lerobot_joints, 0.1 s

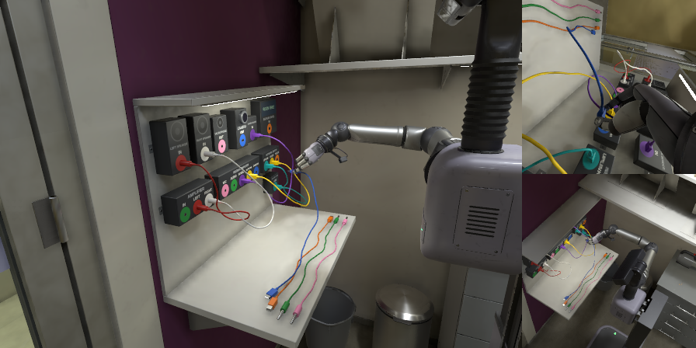R joints 109 91 75 101 -47 -49 -113, 510 -317 223, 76 3 -65, -1 100 3, 7, tips 14 25 104, 13 51 106, 6 38 54, -8 36 47. Torso joints 801. Base. Camera 163 663 534, 42 -86 -30, -90 -43 -4
{"j1.pos": 108.9, "j2.pos": 91.1, "j3.pos": 75.2, "j4.pos": 101.0, "j5.pos": -46.8, "j6.pos": -48.7, "j7.pos": -113.0, "grip.pos": 8, "thumb_x.pos": 13.5, "thumb_y.pos": 25.0, "thumb_z.pos": 104.2, "index_x.pos": 12.9, "index_y.pos": 51.1, "index_z.pos": 105.8, "middle_x.pos": 5.6, "middle_y.pos": 37.7, "middle_z.pos": 53.9, "ring_x.pos": -8.3, "ring_y.pos": 35.9, "ring_z.pos": 47.4, "t1.pos": 801.2, "forward.pos": 0.0, "left.pos": 0.0, "turn_left.pos": 0.0}

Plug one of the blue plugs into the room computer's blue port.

{"j1.pos": 108.1, "j2.pos": 82.5, "j3.pos": 73.9, "j4.pos": 96.7, "j5.pos": -46.2, "j6.pos": -43.9, "j7.pos": -111.3, "grip.pos": 0, "thumb_x.pos": 14.1, "thumb_y.pos": 32.2, "thumb_z.pos": 102.3, "index_x.pos": 14.9, "index_y.pos": 42.1, "index_z.pos": 102.8, "middle_x.pos": 5.5, "middle_y.pos": 38.0, "middle_z.pos": 53.7, "ring_x.pos": -8.3, "ring_y.pos": 35.9, "ring_z.pos": 48.4, "t1.pos": 801.2, "forward.pos": 0.1, "left.pos": 0.0, "turn_left.pos": 0.0}
